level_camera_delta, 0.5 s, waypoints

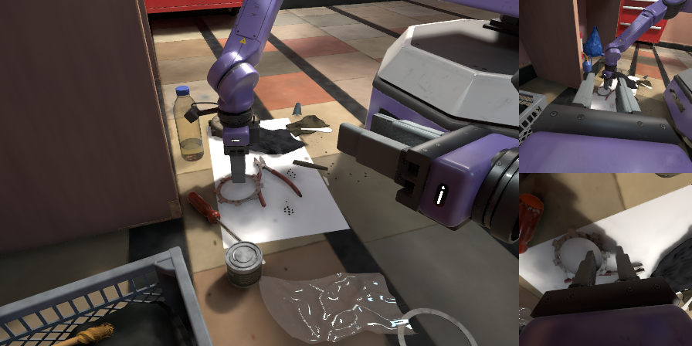R -51 434 588, 0 100 0, -3 0 100, 37. L 108 177 300, -57 10 81, 82 10 56, 40. Camera 454, -1 60 80, 100 1 0

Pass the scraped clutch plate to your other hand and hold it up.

R500506500500500500500 L500500500
